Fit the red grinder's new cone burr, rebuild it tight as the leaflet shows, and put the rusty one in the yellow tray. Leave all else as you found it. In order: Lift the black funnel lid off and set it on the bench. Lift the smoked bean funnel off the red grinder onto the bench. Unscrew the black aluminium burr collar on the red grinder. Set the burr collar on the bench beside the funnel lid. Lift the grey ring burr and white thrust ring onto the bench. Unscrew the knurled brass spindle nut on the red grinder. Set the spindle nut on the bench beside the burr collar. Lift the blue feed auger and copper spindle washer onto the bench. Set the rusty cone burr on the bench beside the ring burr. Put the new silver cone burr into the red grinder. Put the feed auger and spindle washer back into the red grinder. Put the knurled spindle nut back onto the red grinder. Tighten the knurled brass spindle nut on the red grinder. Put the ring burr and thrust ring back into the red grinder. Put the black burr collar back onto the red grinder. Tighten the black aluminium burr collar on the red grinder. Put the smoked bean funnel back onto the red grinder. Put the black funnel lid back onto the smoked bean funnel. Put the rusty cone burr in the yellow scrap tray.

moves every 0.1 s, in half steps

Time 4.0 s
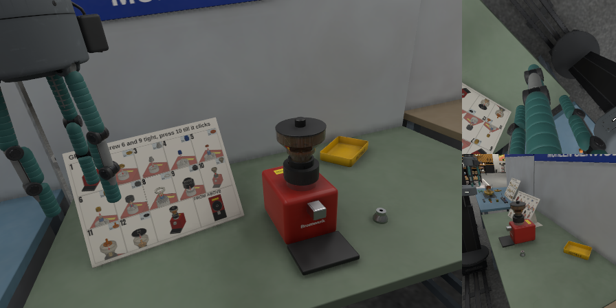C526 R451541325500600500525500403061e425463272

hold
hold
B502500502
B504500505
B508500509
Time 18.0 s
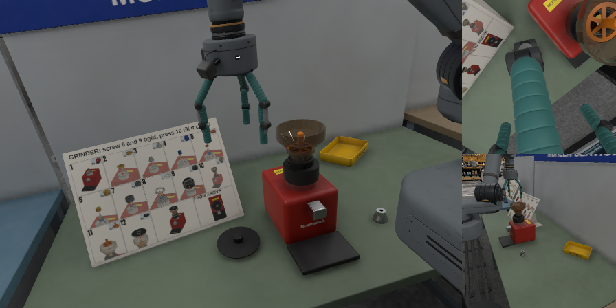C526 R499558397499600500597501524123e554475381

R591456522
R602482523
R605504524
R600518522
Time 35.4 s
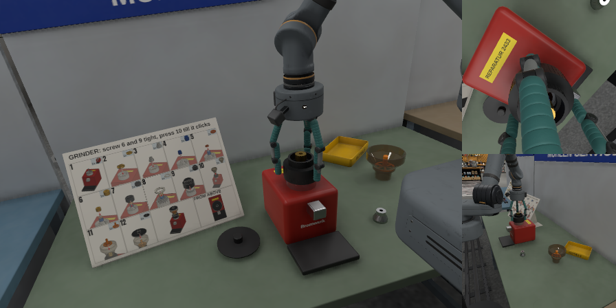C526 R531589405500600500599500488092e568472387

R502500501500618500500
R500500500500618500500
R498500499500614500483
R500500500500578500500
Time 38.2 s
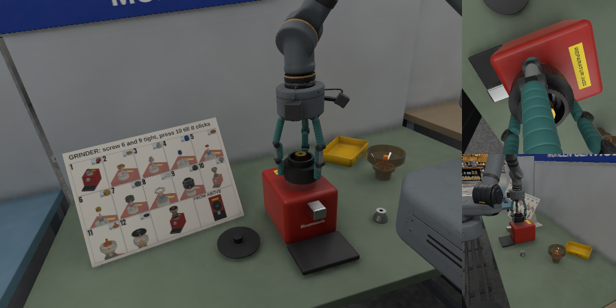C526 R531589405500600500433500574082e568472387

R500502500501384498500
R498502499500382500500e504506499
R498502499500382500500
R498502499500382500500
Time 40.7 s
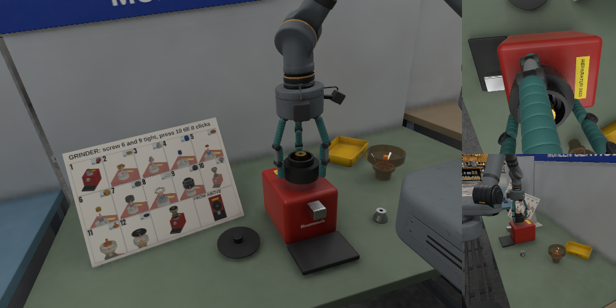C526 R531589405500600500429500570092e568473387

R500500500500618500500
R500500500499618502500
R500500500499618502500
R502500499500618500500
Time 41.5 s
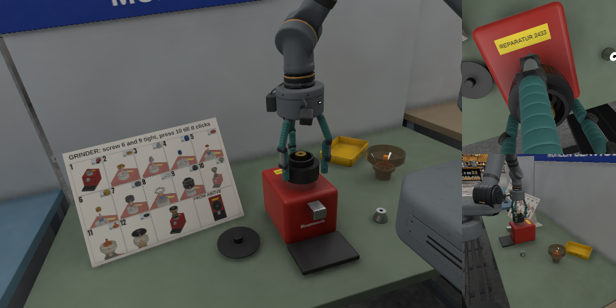C526 R531589405500600500578500563092e568472387

R500500500502618501500
R498500499502618501500
R500500500500618500500
R500500500500618500500
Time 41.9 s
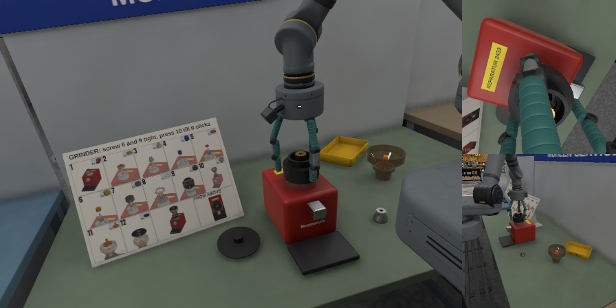C526 R531589405500600500595500468092e568472387

R500500500500618500500
R500500500502618501500
R500500500502606501482e507502498
R500500500500562500500
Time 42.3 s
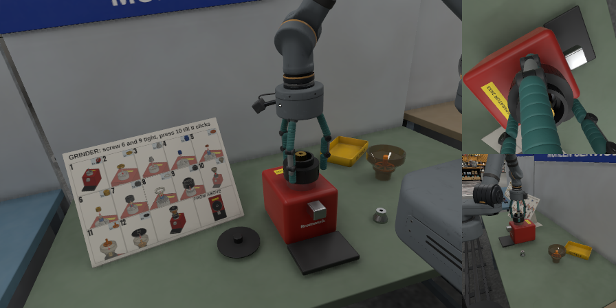C526 R531589405500600500542500409090e568472387

R500500500499522502500
hold
hold
R500500500500498500500
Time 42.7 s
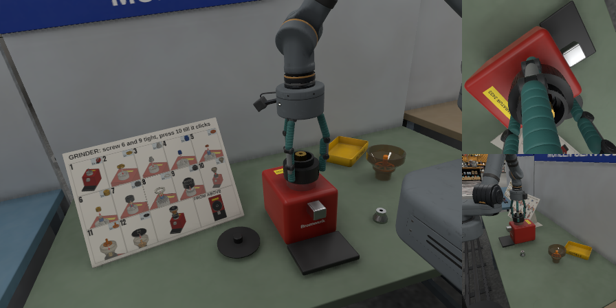C526 R531589405500600500538500408082e568472387

hold
hold
R500500500500488500500
R500500500500446500500
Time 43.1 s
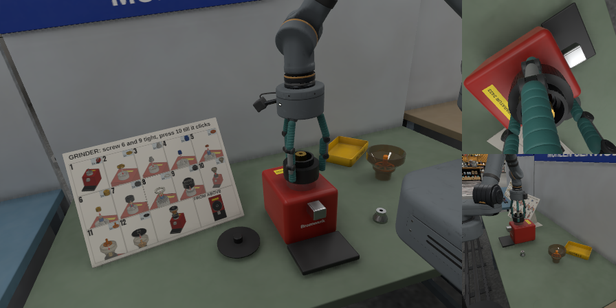C526 R531589405500600500547500411082e568472387

R500500500500404500500
R500500500500384500500
R498500499500380500500
R498500499500382500500
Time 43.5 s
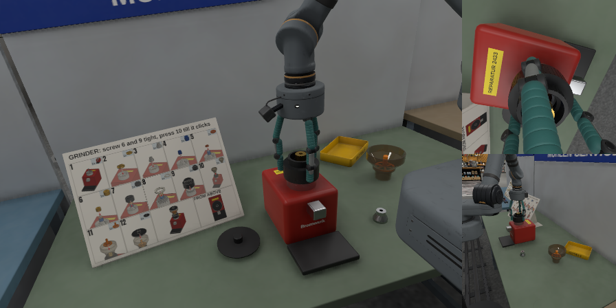C526 R531588405500600500598500478082e568472387

R498500499500382500500
R498500499500382500500
R498500499500382500500
R498502499501384498500
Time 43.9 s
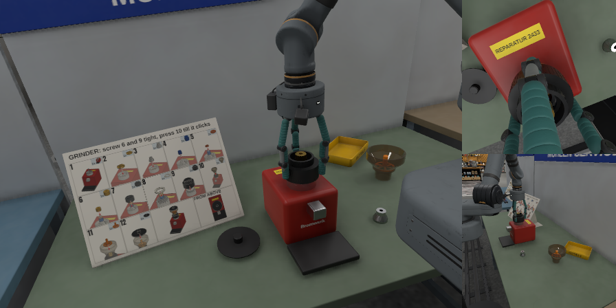C526 R531588405500600500578501563082e568472387

R498502499501382498500
R499502498500382500500
R499502498500382500500
R499502498500382500500
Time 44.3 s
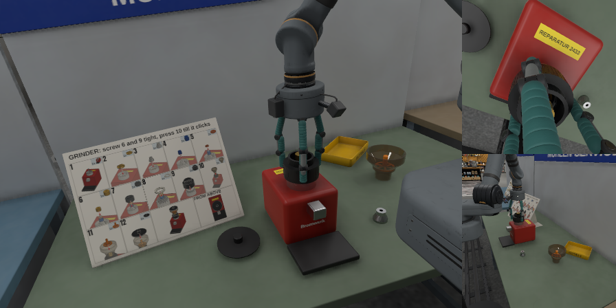C526 R531588405500600500500500600082e568472387

R499502498500382500500
R499502498500382500500
R499502498500380500500
R499502498500382500500
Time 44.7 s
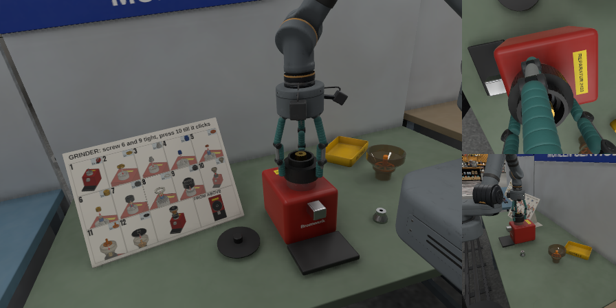C526 R531588405500600500422500562082e568472387

R501502498500382500500
R501502498500382500500
R501502498500382500500
R501502498500380500500
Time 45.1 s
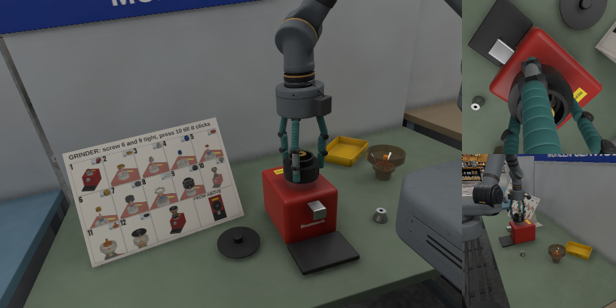C526 R531588405500600500401500489082e568472387

R501502498500394500500
R501502498500436500500
hold
hold
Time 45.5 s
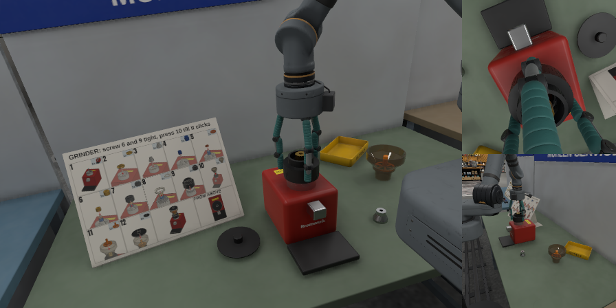C526 R531588405500600500419500442082e568472387

R501502498500500500510
R501502498500500500509
hold
hold
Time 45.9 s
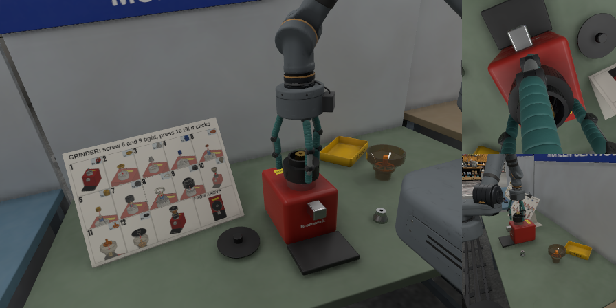C526 R531588405500600500419500442091e568472387

hold
R499500502500532500500e506504500
R499500502500580500500
R500500500502610501500
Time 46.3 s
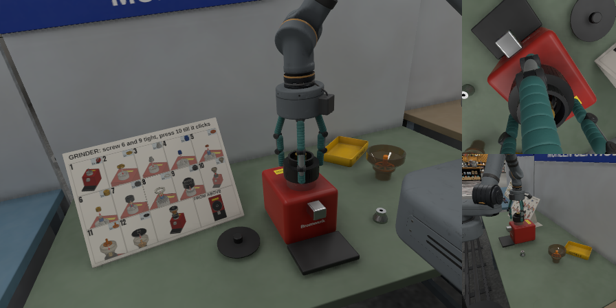C526 R531588405500600500403500477091e569473387

R500500500502618501500
R498500499500618500500
R500500500499618502500
R500500500499618502500
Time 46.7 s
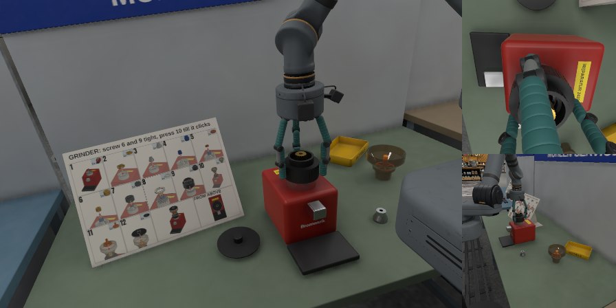C526 R531588405500600500415500553091e569472387

R502500501500616500500
R500500500500618500500
R500500500500618500500
R500500500500618500500
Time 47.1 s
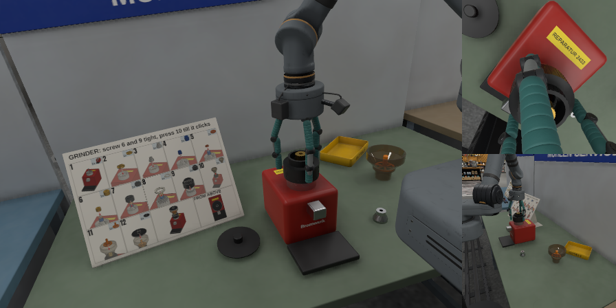C526 R531588405500600500499500600091e568472387

R500500500500618500500
R500500500500618500500
R500500500500618500500e506504500
R500500500502620501500
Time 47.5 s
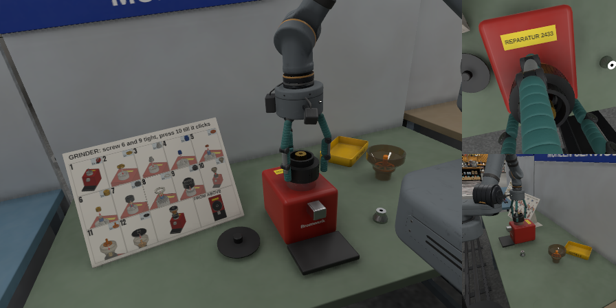C526 R531588405501600500577500563091e568472387

R502500501501618502500
R500500500499618502500
R498500499500620500500
R498500499500618500500
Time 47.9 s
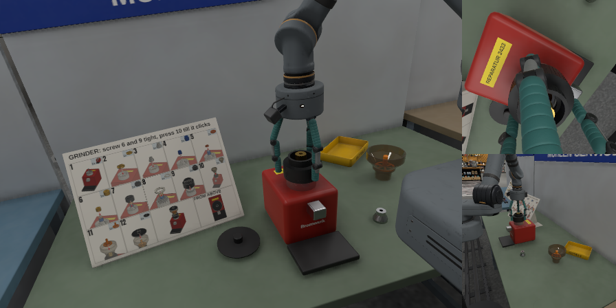C526 R531588405500600500598500478091e568472387

R500500500502616501500
R502500501502618501500
R500500500500618500483
R500500500500586500500
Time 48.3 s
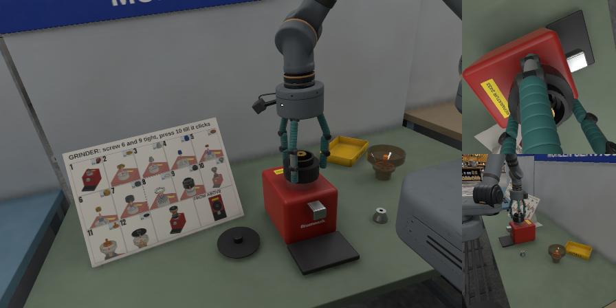C526 R531588405500600500547500412090e568472387

R500500500500538500500
hold
R501500498500500500500
hold
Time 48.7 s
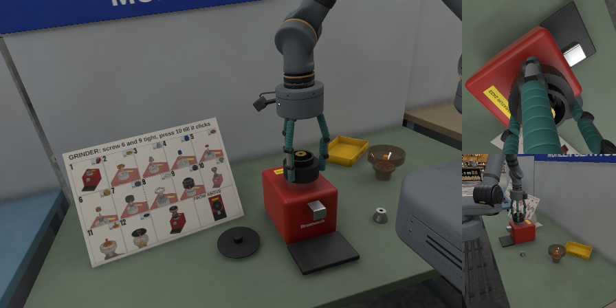C526 R531588405500600500538500408082e568472387

hold
hold
hold
R501500498500468500500
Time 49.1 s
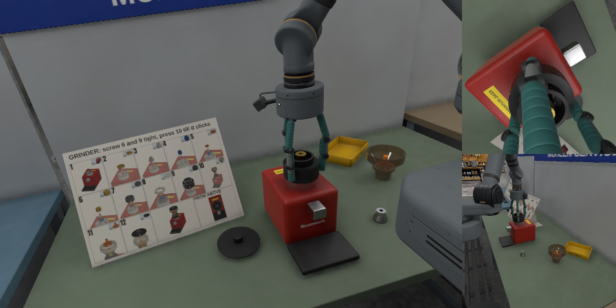C526 R531588405500600500541500409082e568472387

R501500498500420500500
R501500498500390500490
R501500498500382500500
R501500498500384500500
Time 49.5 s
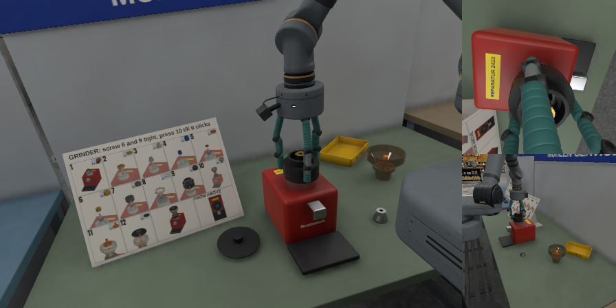C526 R531588405500600500595500467082e568472387

R501500498500382500500
R501500498500382500500
R501500498500384500500
R501500498501382498500
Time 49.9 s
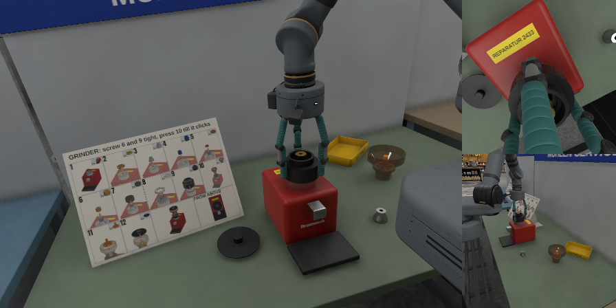C526 R531588405499600500590500543082e568472387

R500500500501382498500
R500500500501382498500
R500500500501382498500
R500500500501382498500
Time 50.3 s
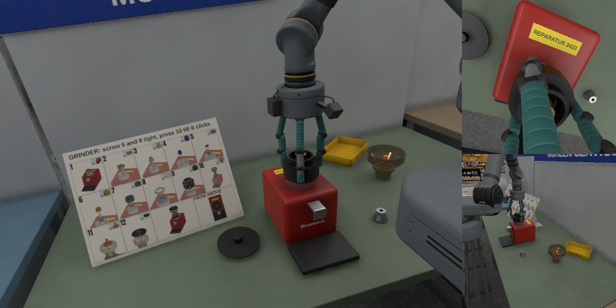C526 R531588405499600500512500599082e568472387

R500500500501380498500
R500500500501382498500e504506499
R500500500501382498500
R498500499502382499500
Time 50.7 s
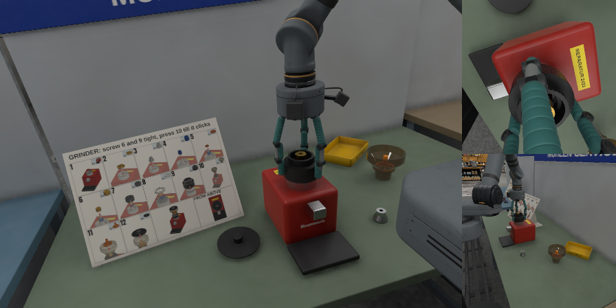C526 R531588405499600499429500571082e569473387

R498500499502382499500
R498500499502382499500
R498500499502382501500
R498500499502382501500
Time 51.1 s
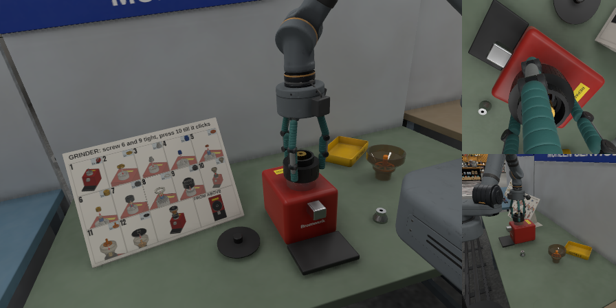C526 R531588405500600499401500489082e569472387

R498500499502382501500
R499500498502412501500
R499500498502462501500
R499500498502492501500
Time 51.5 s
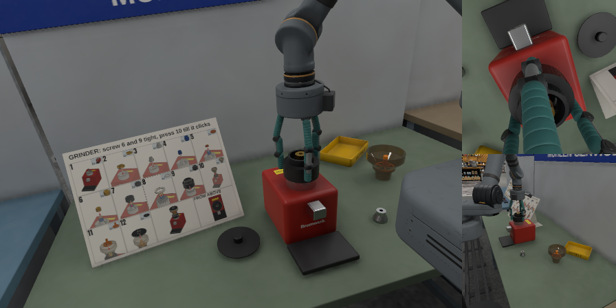C526 R531588405500600499419500442082e569472387

hold
R500500500500500500500
hold
hold
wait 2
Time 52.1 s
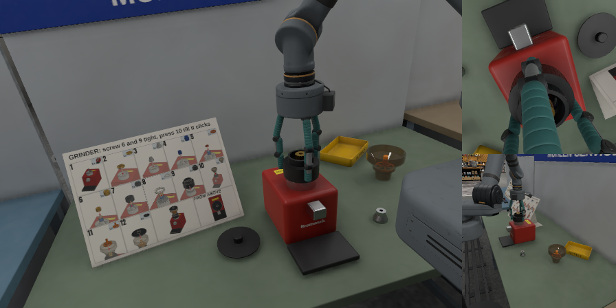C526 R531588405500600499419500442082e569472387

R500500500500500500500
hold
hold
hold
R500500500500500500510
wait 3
